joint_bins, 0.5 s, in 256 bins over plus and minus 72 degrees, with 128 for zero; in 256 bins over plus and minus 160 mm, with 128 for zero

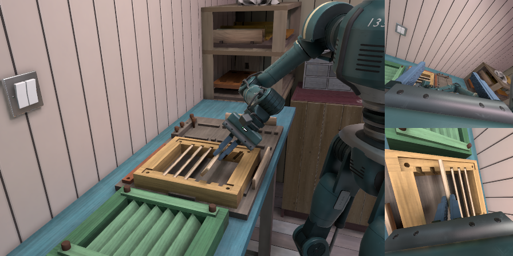R joints 43 24 -72 115 5 -96 11, 467 -71 103, 69 -9 -72, 62 -46 64, 8. L joints 82 43 -8 143 -89 84 67, 284 101 574, 60 -78 -18, -70 -62 35, 110. Torso joints 485. Base. Camera 713 720 529, -19 -90 -38, -97 22 -4

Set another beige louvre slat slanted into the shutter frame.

128 128 127 127 127 129 128 0 128 128 128 128 128 128 128 255 128 128 128 128
